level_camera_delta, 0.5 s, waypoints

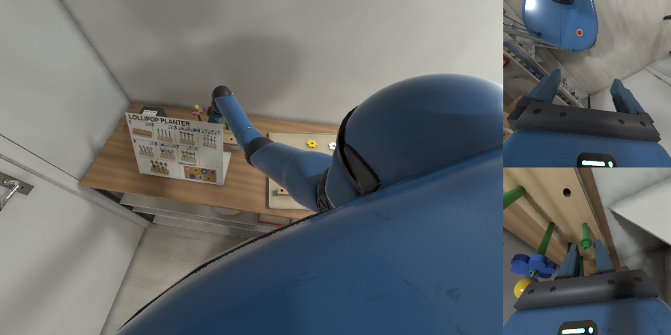R -176 736 648, -28 95 12, -40 0 -92, 30. L -237 750 -103, 0 100 0, -82 0 -58, 94. Base. Camera 864, 0 87 50, 100 0 0

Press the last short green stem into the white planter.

R513475496500502500500 L500500500 B500500500
